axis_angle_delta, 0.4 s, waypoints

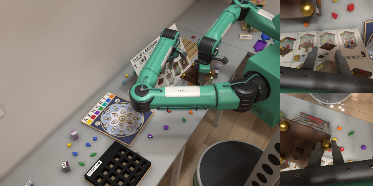R 331 199 203, 0 -1 -100, -74 68 0, 22. L 504 275 182, 0 1 -100, -7 100 1, 40. Base. Camera -318 1025 1176, 56 -39 -73, -58 -82 -1

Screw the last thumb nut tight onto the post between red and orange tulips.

right position: 0.1 -0.3 -0.3; rotation: 0.44 0.10 -0.89 0.1; gripper: 0.0
left position: 0.0 0.0 0.0
base: 0.0 0.0 0.0
